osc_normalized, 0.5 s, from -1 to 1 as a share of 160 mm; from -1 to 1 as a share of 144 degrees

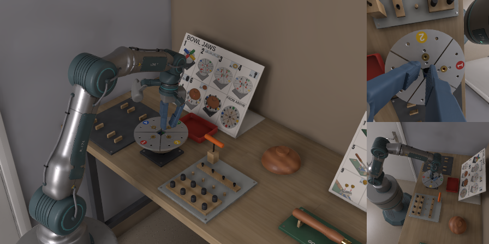R 474 -274 130, -12 11 -99, -36 92 15, 16. Base. Camera -977 -443 1202, 81 6 -59, 6 -100 -1

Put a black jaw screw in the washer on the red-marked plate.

[-0.126, -0.262, -0.030, -0.010, 0.077, -0.323, 0.65, 0.000, 0.000, 0.000]
